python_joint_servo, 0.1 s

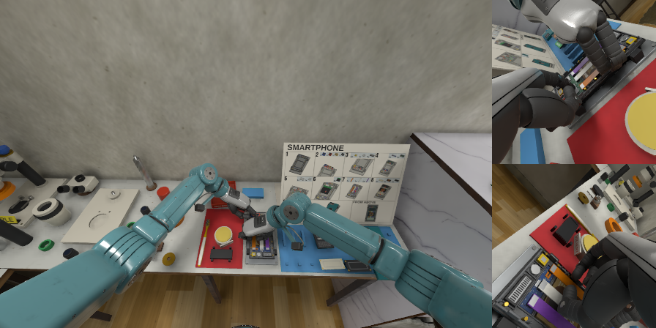R joints 40 23 -63 86 64 -55 -46, 406 -17 23, 7 0 -100, 0 100 0, 3, tips 18 34 107, 18 61 107, 6 43 74. L joints 43 4 -33 54 60 -75 -75, 491 35 30, 0 -3 -100, 5 100 -3, 0, tips 33 -78 95, 29 -110 121, 5 -40 64. Torso joints 369. Base. Camera 129 3 646, 72 2 -70, 3 -100 0
right.servo_j([0.701, 0.395, -1.105, 1.507, 1.118, -0.962, -0.808])
right.gripper.move(0.003)
right.move_thumb(0.018, 0.034, 0.107)
right.move_index(0.018, 0.061, 0.107)
right.move_middle(0.006, 0.043, 0.074)
left.servo_j([0.749, 0.068, -0.575, 0.951, 1.046, -1.304, -1.316])
left.gripper.move(0.000)
left.move_thumb(0.033, -0.078, 0.095)
left.move_index(0.029, -0.110, 0.121)
left.move_middle(0.005, -0.040, 0.064)
torso.move(0.369)
base.move(0.000, 0.000, 0.000)

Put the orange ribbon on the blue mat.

right.servo_j([0.692, 0.391, -1.105, 1.488, 1.122, -0.942, -0.834])
right.move_thumb(0.018, 0.033, 0.107)
right.move_index(0.018, 0.061, 0.108)
right.move_middle(0.006, 0.043, 0.075)
left.servo_j([0.751, 0.061, -0.592, 0.938, 1.017, -1.291, -1.303])
left.move_thumb(0.033, -0.079, 0.094)
left.move_index(0.027, -0.108, 0.122)
